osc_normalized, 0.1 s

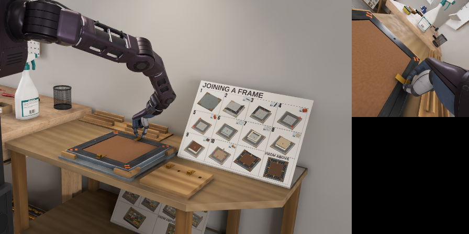R 517 -278 38, 0 0 -100, 25 97 -1, 4, tips 13 27 104, 13 50 105, 6 38 53, -8 36 47, -18 35 42. Base. Camera -907 -792 585, 92 24 -29, 27 -96 6

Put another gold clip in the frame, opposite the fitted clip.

[0.000, -0.016, 0.022, 0.000, 0.000, 0.000, 0.77, -0.001, -0.016, 0.000, -0.001, 0.016, 0.001, 0.000, 0.000, 0.000, 0.000, 0.000, 0.000, 0.000, 0.000, 0.000, 0.000, 0.000, 0.000]
